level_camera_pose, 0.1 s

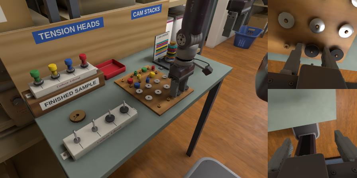R 423 243 718, 0 100 0, 74 0 67, 94. L 181 425 528, 0 100 -1, 75 0 66, 45. Base. Camera 454, 0 62 78, 100 -1 0
R606561429500600500574500567094 L545606382500600499575500566045 B500500500

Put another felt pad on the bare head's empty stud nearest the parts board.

L545606382500600499575500566029
